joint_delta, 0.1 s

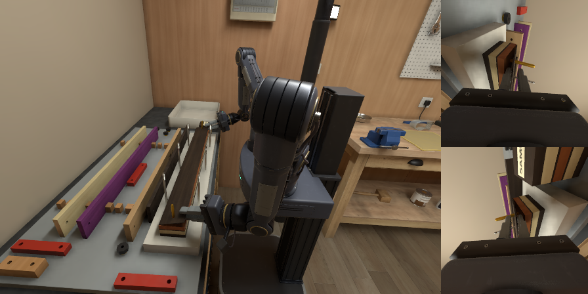R joints 55 33 -15 137 101 75 -94, 356 -344 119, 92 25 -29, -29 -1 -96, 13. L joints 57 33 -11 140 102 74 -97, 356 327 120, 92 -27 -27, 29 1 96, 13. Torso joints 586. Base. Camera 255 778 590, 2 -88 -47, -100 -4 4

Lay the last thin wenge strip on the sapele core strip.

R499484490506489484516501 L498483491507493483512500 B500500500
